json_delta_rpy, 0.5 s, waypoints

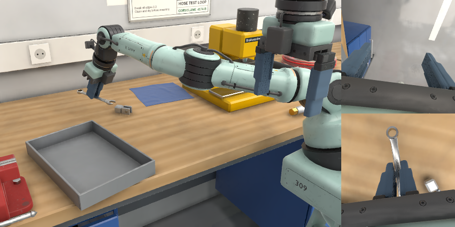R 406 -707 80, 18 -44 -88, -93 -37 0, 12. L 295 -36 273, 0 0 -100, 0 100 0, 94. Camera 712 291 470, -47 -78 -42, -86 52 0

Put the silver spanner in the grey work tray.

{"right": {"position": {"x": 88.6, "y": 179.1, "z": 3.0}, "rotation": {"roll": 0.2, "pitch": 0.2, "yaw": -2.5}, "grip": 0.00}, "left": {"position": {"x": -0.1, "y": 0.2, "z": -0.1}}}
